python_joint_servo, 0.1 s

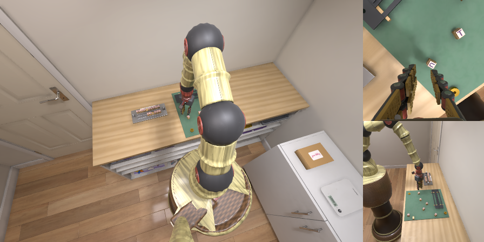R joints 29 22 41 95 1 22 32, 465 -238 95, 0 1 -100, -88 -48 0, 28. Torso joints 402. Base. Camera 28 147 1016, 38 -30 -88, -62 -79 0
arm.servo_j([0.503, 0.383, 0.724, 1.657, 0.012, 0.381, 0.554])
arm.gripper.move(0.028)
torso.move(0.402)
base.move(0.000, 0.000, 0.000)

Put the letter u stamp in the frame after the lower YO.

arm.servo_j([0.540, 0.405, 0.740, 1.648, -0.005, 0.354, 0.864])
